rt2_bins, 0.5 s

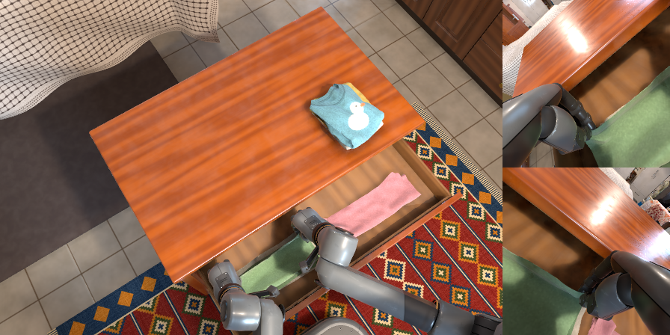R 483 -117 703, -8 0 -100, 100 -3 -8, 0, tips 17 47 121, 24 55 125, 6 53 124, -13 48 121. L 478 116 705, -8 0 -100, -100 2 8, 0, tips 15 -48 120, 24 -53 124, 6 -56 125, -13 -49 121. Base. Camera 348 119 1834, 31 -18 -93, -53 -85 -1

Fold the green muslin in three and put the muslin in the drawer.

0 130 127 122 127 122 128 255 128 128 128 128 128 128 128 128 128 128 128 128 131 128 123 129 123 128 255 128 128 128 128 128 128 128 128 128 128 128 128 128 128 128
